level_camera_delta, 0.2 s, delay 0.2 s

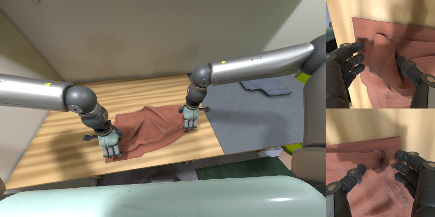R 132 533 318, -1 100 0, 11 0 -99, 52, tips 0 -36 145, 23 34 147, 0 34 146, -23 34 146. L -223 531 180, 1 100 -9, -12 9 99, 59, tips 0 39 145, 23 -38 147, 0 -38 146, -23 -37 147. Base. Head -3 52. Camera 573, 0 79 61, 100 0 0

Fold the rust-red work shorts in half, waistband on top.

R499500499500500500490t500505500i500494499m500495500r500495500 L503504501501500500490t500495500i500505500m500505500r500505500 B500500500 E500500
